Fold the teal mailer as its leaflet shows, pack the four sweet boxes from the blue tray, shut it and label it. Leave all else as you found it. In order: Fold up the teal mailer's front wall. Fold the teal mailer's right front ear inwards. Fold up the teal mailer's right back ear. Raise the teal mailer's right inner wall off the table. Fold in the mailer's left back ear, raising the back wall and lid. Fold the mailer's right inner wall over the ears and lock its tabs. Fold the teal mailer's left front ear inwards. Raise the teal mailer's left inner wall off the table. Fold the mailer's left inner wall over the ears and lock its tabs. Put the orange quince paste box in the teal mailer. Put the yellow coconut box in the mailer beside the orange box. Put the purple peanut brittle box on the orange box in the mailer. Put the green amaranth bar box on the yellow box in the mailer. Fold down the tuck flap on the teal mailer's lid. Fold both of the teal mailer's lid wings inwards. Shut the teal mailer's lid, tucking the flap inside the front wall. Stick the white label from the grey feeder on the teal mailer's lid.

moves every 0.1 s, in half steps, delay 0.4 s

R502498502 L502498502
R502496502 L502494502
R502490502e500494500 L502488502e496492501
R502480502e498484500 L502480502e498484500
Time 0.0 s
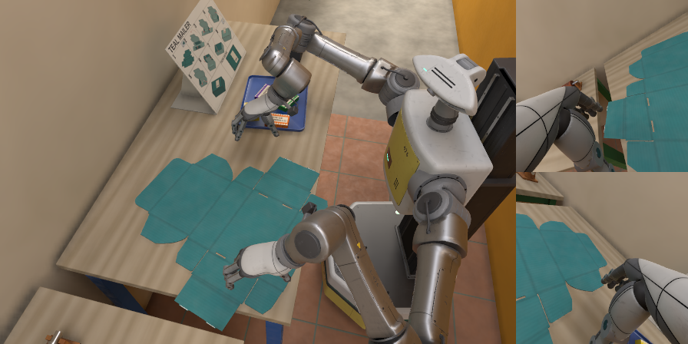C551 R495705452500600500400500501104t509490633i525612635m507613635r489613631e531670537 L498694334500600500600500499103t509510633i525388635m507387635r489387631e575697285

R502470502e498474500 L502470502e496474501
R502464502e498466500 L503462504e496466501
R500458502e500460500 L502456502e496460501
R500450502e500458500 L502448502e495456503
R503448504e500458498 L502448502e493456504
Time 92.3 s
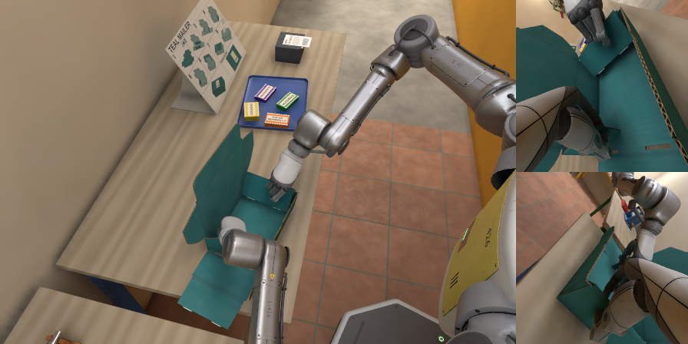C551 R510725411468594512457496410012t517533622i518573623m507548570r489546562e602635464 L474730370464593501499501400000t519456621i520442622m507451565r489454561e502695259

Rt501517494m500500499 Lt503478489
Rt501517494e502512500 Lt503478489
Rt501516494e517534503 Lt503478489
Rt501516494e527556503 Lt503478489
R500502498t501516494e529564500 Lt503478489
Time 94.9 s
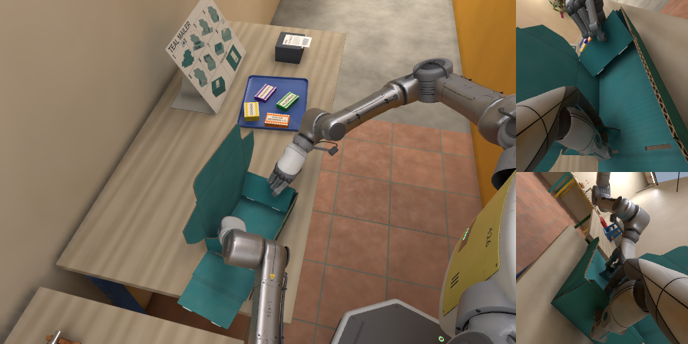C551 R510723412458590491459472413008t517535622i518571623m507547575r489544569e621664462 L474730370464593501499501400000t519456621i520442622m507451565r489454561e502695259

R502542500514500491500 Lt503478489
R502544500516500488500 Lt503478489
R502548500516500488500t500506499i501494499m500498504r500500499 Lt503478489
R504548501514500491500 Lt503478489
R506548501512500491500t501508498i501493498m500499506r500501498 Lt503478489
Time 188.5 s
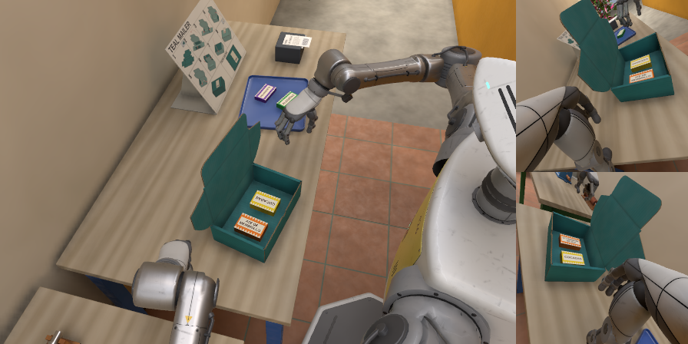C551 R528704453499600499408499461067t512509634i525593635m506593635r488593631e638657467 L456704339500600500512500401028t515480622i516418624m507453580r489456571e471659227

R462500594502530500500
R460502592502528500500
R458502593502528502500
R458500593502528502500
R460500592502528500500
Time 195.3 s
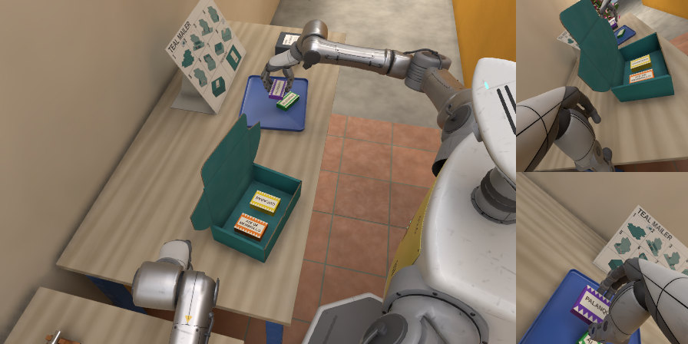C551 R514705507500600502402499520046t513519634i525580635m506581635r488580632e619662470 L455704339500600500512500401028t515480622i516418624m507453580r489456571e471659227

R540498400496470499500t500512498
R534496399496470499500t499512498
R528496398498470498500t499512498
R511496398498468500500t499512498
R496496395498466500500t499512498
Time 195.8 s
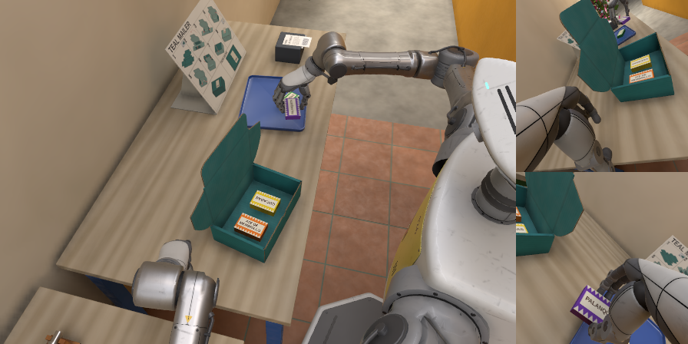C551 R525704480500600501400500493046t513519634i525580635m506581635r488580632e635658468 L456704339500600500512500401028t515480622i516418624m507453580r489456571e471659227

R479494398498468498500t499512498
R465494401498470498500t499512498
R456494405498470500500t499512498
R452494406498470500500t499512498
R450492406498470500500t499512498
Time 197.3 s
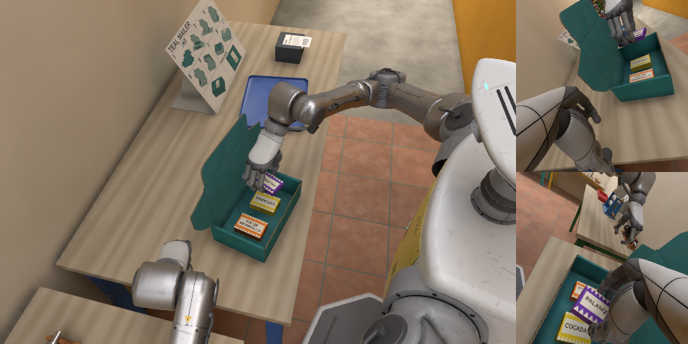C551 R501701402501600500440501420046t513519634i525580635m506581635r488580632e591672465 L455704339500600500512500401028t515480622i516418624m507453580r489456571e471659227

R495576487498496502500t498512498
R504568499t498512498
R505556503t498512498
R502542502t498512498
R502530502t498512498
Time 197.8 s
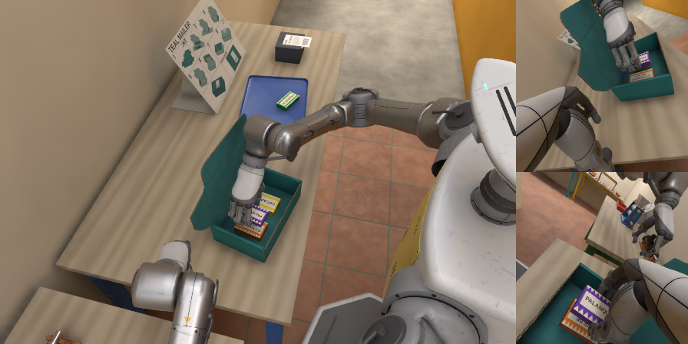C551 R492715386501600501455501411046t513519634i525580635m507581635r488580632e573681454 L455704339500600500512500401028t515480622i516418624m507453580r489456571e471659227

R502514502t498512498
Rt497512498
Rt497512498
Rt497512498
R502498500t497512498
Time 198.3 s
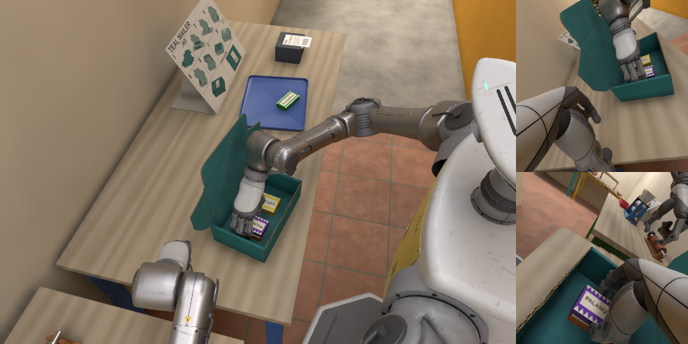C551 R492727386500600500455500411045t513519634i525580635m507580635r488580632e577687451 L455704339500600500512500401028t515480622i516418624m507453580r489456571e471659227

Rt497512498
R502500502t497512498m499498500
Rt497512498
R502498500t497512498
Rt497512498
Rt497512498
Rt497512498
Rt497511498
Rt499505500i500497500m500499500r500499500
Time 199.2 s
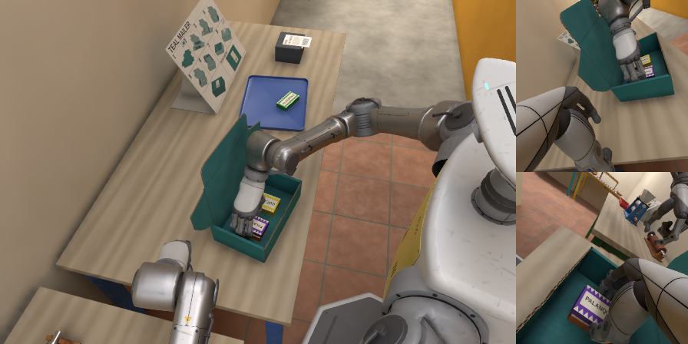C551 R492727386500600500455500411046t513519634i525580635m506581635r488580632e576687451 L455704339500600500512500401028t515480622i516418624m507453580r489456571e471659227

Rt500499500i500501500m500501500r500501500
hold
Ri500501500m500501500r500501500
Rt500499500i500501500m500501500r500501500
Ri500502500m500502500r500502500
Rt499495500i500506500m500506500r500506500
Rt499493500i500509500m500509500r500510500
Rt499495500m500507500
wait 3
R502478502
R504444501t500501500i500499500m500499500r500499500
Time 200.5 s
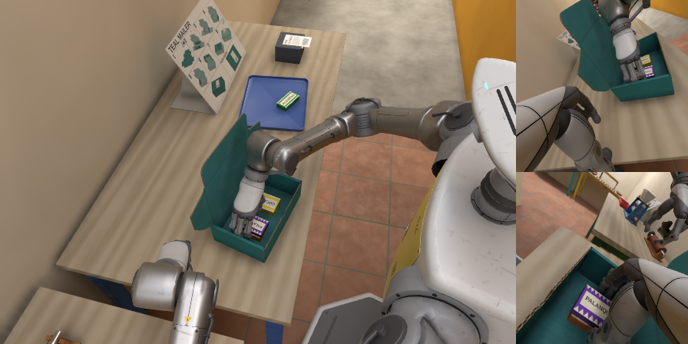C551 R492727386500600500455500411064t512511634i525591636m506590635r488591632e576687451 L455704339500600500512500401028t515480622i516418624m507453580r489456571e471659227

R508418509500504500500
R514408519500508500500
R527422541500514500500
R541446569500522500500
R551470587500530498500
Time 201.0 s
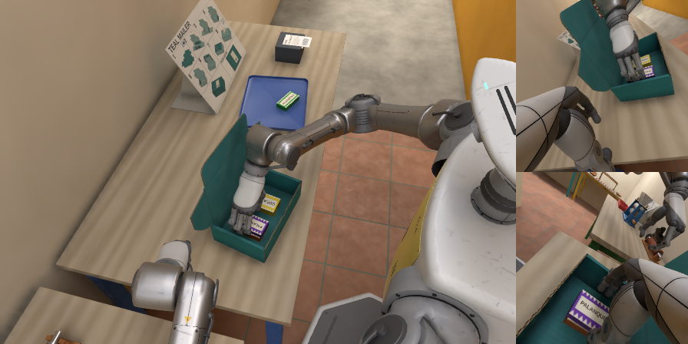C551 R492719386500600500455500411064t512511634i525591636m506591635r488592632e575685452 L455704339500600500512500401028t515480622i516418624m507453580r489456571e471659227

R554488591500532498500
R554498591500532500500
R554500591500532500500
R554500591500532500500e601478514
R554500591500532500500e595476507
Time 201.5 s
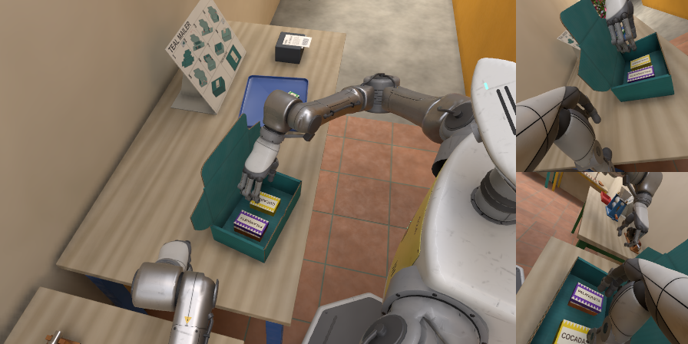C551 R503703405500600500436500423063t512511634i525591636m506590635r488591632e593674464 L455704339500600500512500401028t515480622i516418624m507453580r489456571e471659227

R554500591502532498500
R554500591502532498500
R552500591500532500500
R550500592500532500500
R544500591502534500500
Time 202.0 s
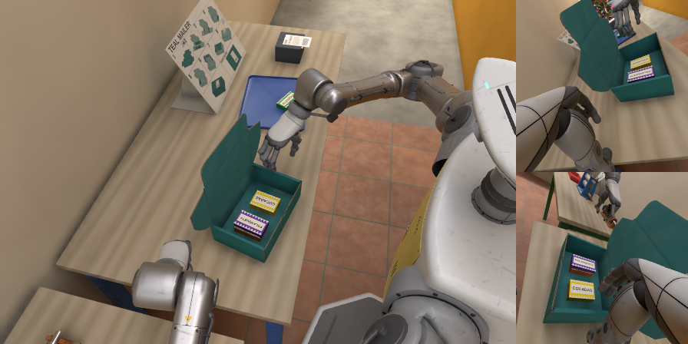C551 R517704431500600500415500447063t512511634i525591636m506590635r488591632e621666468 L455704339500600500512500401028t515480622i516418624m507453580r489456571e471659227

R536500593502534500500
R524500593502534500500
R513500593502536500500e513500495
R503502591502536500500
R494502589502536500500
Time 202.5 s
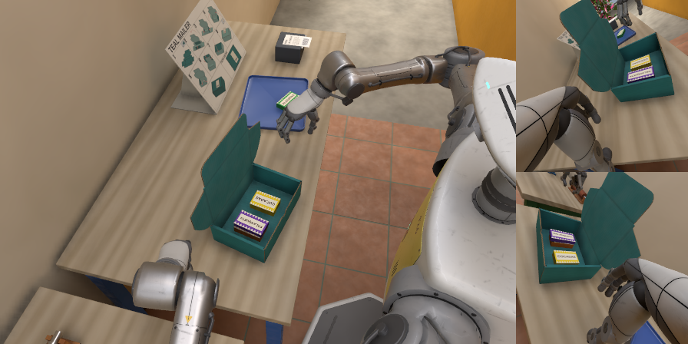C551 R529704454500600499404499473063t512511634i525591636m506590635r488591632e639657467 L456704339500600500512500401028t515480622i516418624m507453580r489456571e471659227

R490502588502536500500
R487502586502534500500
R483502587502534500500
R483502587502536500500
R483502585502536500500
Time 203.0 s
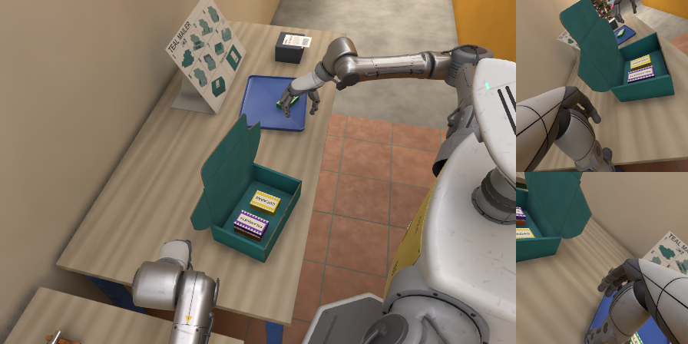C551 R530704479500600499400500506063t512511634i525591636m506590635r488591632e643656466 L455704339500600500512500401028t515480622i516418624m507453580r489456571e471659227

R483502585502536500500
R483506587502536500500
R483512585502534500500
R484524571502530500500
R486538552504522499500
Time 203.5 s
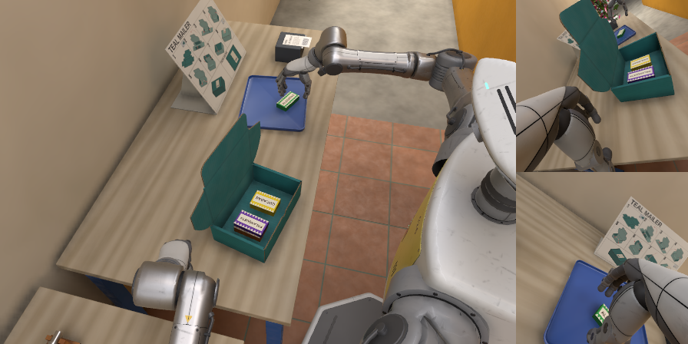C551 R526705504500600499408500539063t512511634i525591636m506590635r488591632e635660467 L455704339500600500512500401028t515480622i516418624m507453580r489456571e471659227

R492546530504514501500
R496546509
R497534496
R499514494
hold
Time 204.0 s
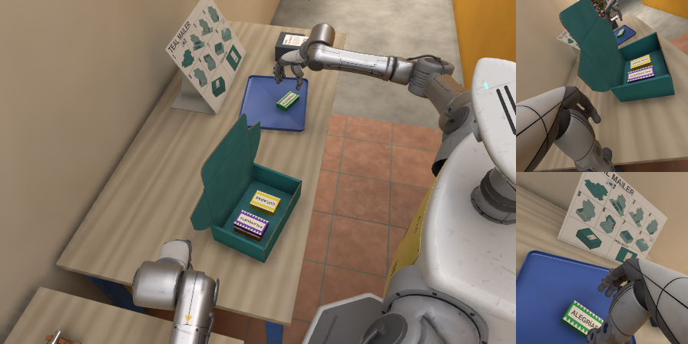C551 R523712524500600499421501562063t512512634i525591636m506590635r488591632e622666468 L455704339500600500512500401028t515480622i516418624m507453580r489456571e471659227

hold
R500502498
R498522500500498500500
R499542504
R498548502500498500500
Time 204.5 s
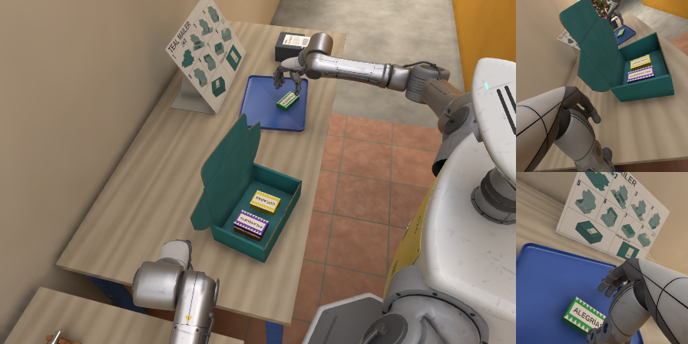C551 R523719525500600500422500563063t512511634i525591636m506590635r488591632e620671466 L455704339500600500512500401028t515480622i516418624m507453580r489456571e471659227

R500542500
R502532498
R502522498
R502512498
hold
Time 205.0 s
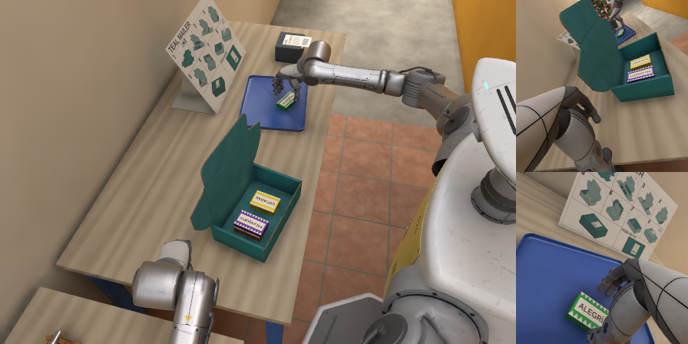C551 R522728526500600500421500562063t512511634i525591636m506590635r488591632e618674465 L455704339500600500512500401028t515480622i516418624m507453580r489456571e471659227

hold
Rt500502500i500499500m500498500r500498500
Rt501505500i500495500m500495500r500495500
Rm500495500
Rt501504500i500495500m500495500r500495500
Rt501504500i500495500m500495500r500495500
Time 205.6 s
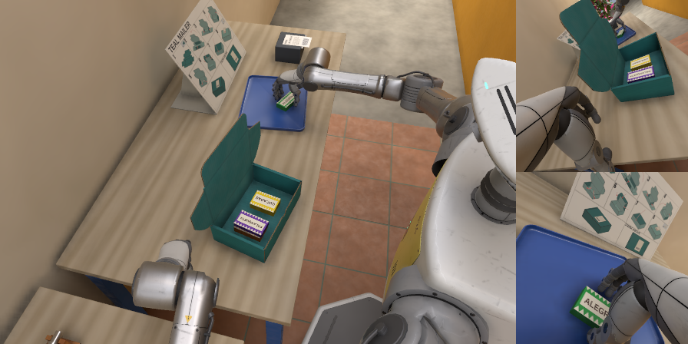C551 R522732526500600500421500562062t512512634i525591636m506590635r488591632e617677464 L455704339500600500512500401028t515480622i516418624m507453580r489456571e471659227

Ri500495500m500495500r500495500
Rt501504500i500495500m500495500r500494500
Rt501504500i500494500m500495500r500494500
Rt501504500i500494500m500495500r500494500
Rt500499500i500499500m500499500r500494500
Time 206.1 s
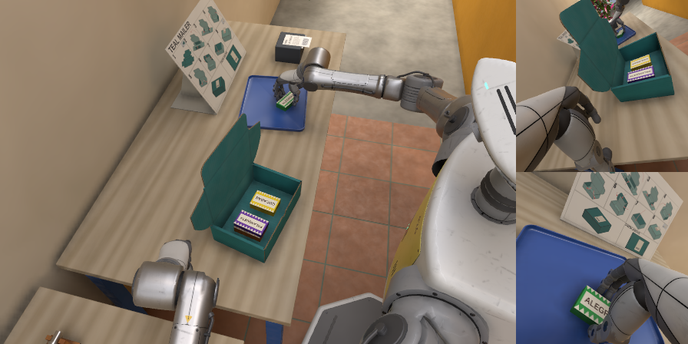C551 R522732526500600500421500562048t513518634i525582636m506582635r488583632e617677464 L455704339500600500512500401028t515480622i516418624m507453580r489456571e471659227

Rt500505499i499498499r500496500
Rt501511499i499497499m500499499r500498499
Rt501513498i499494499m500497499r500496499
Rt501512498
Rt501512498i500492499m500496499r501496499
